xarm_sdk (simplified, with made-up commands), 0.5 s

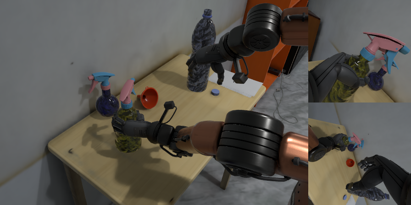R 509 106 1015, 7 -33 -94, 98 20 0, 61, tips 13 3 105, 18 75 106, 3 76 105, -11 76 102. L 708 211 847, 86 -48 -17, -48 -88 0, 39, tips 11 -15 103, 18 -66 104, 4 -67 104, -10 -75 102. Camera 249 670 1421, 47 -62 -63, -78 -62 3
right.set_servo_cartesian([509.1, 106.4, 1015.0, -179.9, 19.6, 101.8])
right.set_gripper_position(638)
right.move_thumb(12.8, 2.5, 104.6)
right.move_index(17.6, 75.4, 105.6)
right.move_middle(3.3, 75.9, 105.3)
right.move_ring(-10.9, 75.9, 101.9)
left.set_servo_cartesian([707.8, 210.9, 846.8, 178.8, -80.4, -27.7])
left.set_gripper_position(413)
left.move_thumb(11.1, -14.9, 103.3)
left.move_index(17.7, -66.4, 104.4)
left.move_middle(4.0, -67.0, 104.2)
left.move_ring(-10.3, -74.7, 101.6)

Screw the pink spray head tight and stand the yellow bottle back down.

right.set_servo_cartesian([509.1, 106.4, 1014.9, -179.9, 19.6, 101.8])
right.set_gripper_position(637)
right.move_thumb(12.6, 2.6, 104.7)
right.move_index(17.5, 75.9, 105.5)
right.move_middle(3.3, 76.5, 105.0)
right.move_ring(-10.9, 76.7, 101.9)
left.set_servo_cartesian([781.9, 256.8, 846.9, 178.8, -80.2, -27.6])
left.set_gripper_position(256)
left.move_thumb(14.0, -40.0, 98.2)
left.move_index(16.7, -53.5, 103.4)
left.move_middle(4.1, -62.0, 103.2)
left.move_ring(-9.9, -67.8, 101.5)
